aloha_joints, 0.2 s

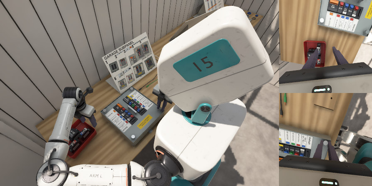R joints 103 43 -109 137 -91 72 -4, 291 -128 92, 0 7 -100, -99 -11 -1, 21. L joints 100 47 -94 93 -83 93 158, 494 253 169, 0 0 -100, -93 -37 0, 62. Torso joints 349. Base. Camera 18 335 946, 42 -43 -80, -72 -69 -1
[1.742, 0.825, -1.641, 1.632, -1.454, 1.620, 2.756, 0.48, 1.806, 0.751, -1.909, 2.394, -1.582, 1.252, -0.071, 0.16, 0.349, 0.000, 0.000, 0.000]

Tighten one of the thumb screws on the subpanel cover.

[1.742, 0.825, -1.641, 1.632, -1.454, 1.619, 2.756, 0.48, 1.822, 0.636, -1.906, 2.362, -1.561, 1.320, 0.005, 0.15, 0.349, 0.000, 0.000, 0.000]
